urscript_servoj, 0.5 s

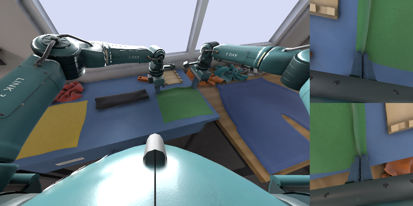R joints 95 31 -109 63 -75 76 -74, 588 -230 814, 0 7 -100, 98 22 1, 2. L joints 97 3 -110 63 -73 72 -22, 540 -15 814, 2 -6 -100, -98 -21 -1, 2. Torso joints 285. Base. Head 0 49. Camera 106 0 1210, 66 0 -75, 0 -100 0
servoj([1.6630, 0.5418, -1.8979, 1.0948, -1.3059, 1.3332, -1.2871]) # right
rq_move(251) # right
servoj([1.6902, 0.0606, -1.9275, 1.1002, -1.2822, 1.2598, -0.3812]) # left
rq_move(250) # left
set_torso([0.285])
set_base([0.000, 0.000, 0.0000])
set_head([0.0016, 0.8511])

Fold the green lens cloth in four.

servoj([1.7048, 0.6223, -1.8911, 1.2302, -1.3314, 1.2970, -1.2290]) # right
rq_move(255) # right
servoj([1.7467, 0.0792, -1.9385, 1.2050, -1.3159, 1.2465, -0.2949]) # left
rq_move(245) # left
set_base([0.000, 0.000, -0.0001])
